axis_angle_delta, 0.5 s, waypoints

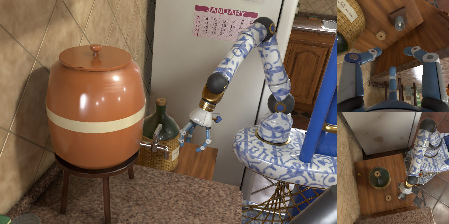R 409 318 255, 26 23 -94, -26 95 16, 58, tips 0 -37 146, 32 19 146, -32 18 146. Base. Camera 343 1416 959, 13 -88 -47, -98 -18 8

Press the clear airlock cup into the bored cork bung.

position: -2.0 2.4 -11.5; rotation: 0.31 0.50 0.81 2.5; gripper: 5.8; thumb: 0.0 0.0 0.0; index: 0.0 -0.1 -0.1; middle: 0.0 0.0 0.0
base: 0.0 0.0 0.0
